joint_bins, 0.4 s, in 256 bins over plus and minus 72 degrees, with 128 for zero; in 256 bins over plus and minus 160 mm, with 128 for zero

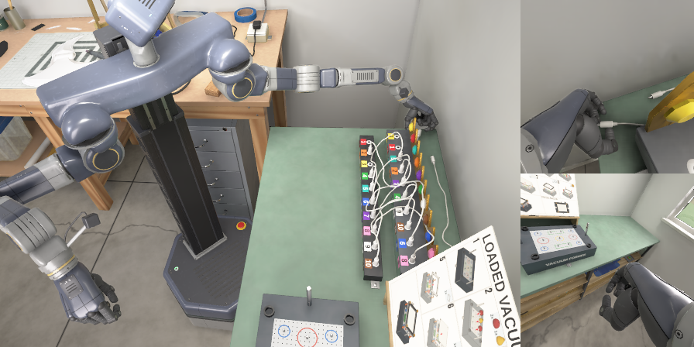R joints 91 87 -69 109 88 -72 34, 442 -350 259, 5 26 -97, 98 -17 0, 0, tips 18 36 106, 18 57 108, 6 44 75, -10 40 66, -22 39 60. L joints 85 66 -60 24 91 -51 -24, 377 765 13, 31 -26 -91, -65 -76 0, 16, tips 17 -25 106, 17 -69 108, 6 -43 74, -10 -40 66, -22 -39 60. Torso joints 552. Base. Camera 947 -233 1032, -58 32 -74, 59 80 -11

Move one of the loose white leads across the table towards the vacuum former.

128 128 128 128 128 128 128 0 128 128 128 128 128 128 128 128 128 128 128 128 128 128 128 125 127 131 121 130 129 121 21 129 124 128 129 135 128 128 128 128 128 128 128 128 128 128 128 128 128 128
